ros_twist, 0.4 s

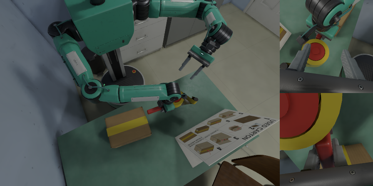R 646 88 904, 2 -16 -99, 99 -14 5, 22. L 592 235 1120, 19 -72 -66, -96 -26 1, 60. Base. Camera 804 -121 1658, -38 17 -91, 46 89 -3

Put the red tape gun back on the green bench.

right_twist: {linear: {x: -0.040, y: 0.001, z: -0.113}, angular: {x: -0.14, y: 0.09, z: 0.34}}
right_gripper: {position: 0.000}
left_twist: {linear: {x: 0.001, y: 0.001, z: -0.001}, angular: {x: 0.00, y: 0.00, z: 0.00}}
left_gripper: {position: 0.060}
cmd_vel: {linear: {x: 0.000, y: 0.000}, angular: {z: 0.000}}
